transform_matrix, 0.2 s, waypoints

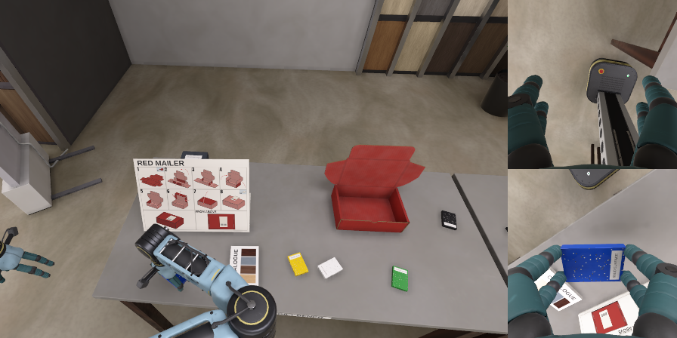R 355 -234 142, 0 0 -100, 54 84 0, 68, tips 19 -41 131, 19 43 131, -19 44 131, -19 -41 131. L 348 239 135, 0 0 -100, 16 -99 0, 112, tips 19 66 131, 19 -66 131, -19 -66 131, -19 66 131. Base. Camera 59 -499 986, 66 4 -75, 5 -100 -1
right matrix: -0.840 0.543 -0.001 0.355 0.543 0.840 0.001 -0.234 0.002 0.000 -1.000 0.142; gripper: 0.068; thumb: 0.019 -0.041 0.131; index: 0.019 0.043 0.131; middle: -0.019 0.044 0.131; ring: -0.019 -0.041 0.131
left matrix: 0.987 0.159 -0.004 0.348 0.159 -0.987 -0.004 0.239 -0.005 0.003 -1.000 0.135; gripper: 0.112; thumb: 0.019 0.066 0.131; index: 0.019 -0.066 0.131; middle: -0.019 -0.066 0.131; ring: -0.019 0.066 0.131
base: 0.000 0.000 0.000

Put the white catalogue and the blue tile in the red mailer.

right matrix: -0.840 0.543 -0.001 0.355 0.543 0.840 0.002 -0.234 0.002 0.001 -1.000 0.142; gripper: 0.053; thumb: 0.019 -0.017 0.128; index: 0.019 0.005 0.123; middle: -0.019 0.005 0.122; ring: -0.019 -0.005 0.122
left matrix: 0.987 0.159 -0.004 0.348 0.159 -0.987 -0.005 0.239 -0.005 0.004 -1.000 0.135; thumb: 0.019 0.066 0.132; ring: -0.019 0.066 0.132
base: 0.007 -0.035 0.002
